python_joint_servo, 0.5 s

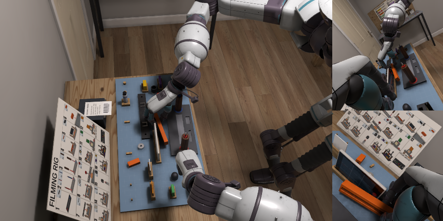R joints 110 40 -93 112 42 -67 71, 745 -37 53, 5 1 -100, 98 20 5, 9, tips 22 43 152, 33 72 154, 9 72 154. L joints 119 70 -90 101 129 -58 -58, 687 288 189, 5 -20 -98, -21 96 -21, 0, tips 21 -51 153, 34 -64 155, 9 -64 154. Torso joints 407. Base. Camera 828 760 1167, -9 -60 -79, -99 13 1
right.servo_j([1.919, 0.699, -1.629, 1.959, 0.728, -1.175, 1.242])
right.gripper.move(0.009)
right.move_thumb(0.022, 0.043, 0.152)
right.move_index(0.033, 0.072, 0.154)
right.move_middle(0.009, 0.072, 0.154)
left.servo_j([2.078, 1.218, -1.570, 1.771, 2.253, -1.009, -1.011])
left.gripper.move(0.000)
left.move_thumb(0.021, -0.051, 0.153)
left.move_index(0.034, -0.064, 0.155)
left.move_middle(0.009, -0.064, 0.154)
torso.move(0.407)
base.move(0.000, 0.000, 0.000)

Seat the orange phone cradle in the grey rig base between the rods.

right.servo_j([2.036, 0.711, -1.571, 2.002, 0.881, -1.258, 1.197])
right.gripper.move(0.000)
right.move_thumb(0.024, 0.063, 0.145)
right.move_index(0.032, 0.061, 0.150)
right.move_middle(0.008, 0.063, 0.150)
left.move_thumb(0.021, -0.054, 0.153)
left.move_index(0.033, -0.063, 0.154)
left.move_middle(0.009, -0.063, 0.154)
